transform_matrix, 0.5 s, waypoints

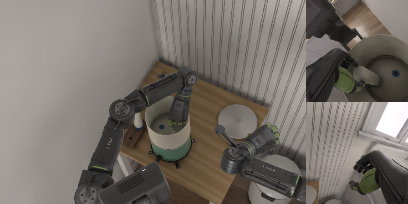R 460 -234 495, 53 -3 -85, 64 -64 42, 31, tips 15 24 125, 21 70 125, 4 70 125, -13 70 122, -27 72 109. L 497 102 312, -1 0 -100, 100 -4 -1, 25, tips 14 -19 124, 15 -74 125, 6 -45 63, -10 -43 56, -22 -41 51. Base. Camera -187 -221 1771, 44 26 -86, 36 -93 -10
right matrix: 0.558 0.642 0.526 0.460 0.765 -0.643 -0.027 -0.234 0.321 0.417 -0.850 0.495; gripper: 0.031; thumb: 0.015 0.024 0.125; index: 0.021 0.070 0.125; middle: 0.004 0.070 0.125; ring: -0.013 0.070 0.122; little: -0.027 0.072 0.109
left matrix: 0.038 0.999 -0.009 0.497 0.999 -0.038 0.003 0.102 0.003 -0.009 -1.000 0.312; gripper: 0.025; thumb: 0.014 -0.019 0.124; index: 0.015 -0.074 0.125; middle: 0.006 -0.045 0.063; ring: -0.010 -0.043 0.056; little: -0.022 -0.041 0.051
base: 0.000 0.000 0.000

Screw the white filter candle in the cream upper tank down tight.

right matrix: 0.558 0.642 0.527 0.460 0.765 -0.643 -0.028 -0.234 0.321 0.419 -0.850 0.495; thumb: 0.015 0.023 0.125; middle: 0.005 0.069 0.125; little: -0.027 0.073 0.109
left matrix: -0.743 0.669 -0.012 0.496 0.669 0.743 0.001 0.102 0.010 -0.007 -1.000 0.316; gripper: 0.034; thumb: 0.015 -0.013 0.124; index: 0.015 -0.080 0.125; middle: 0.006 -0.044 0.071; ring: -0.010 -0.041 0.062; little: -0.021 -0.040 0.056
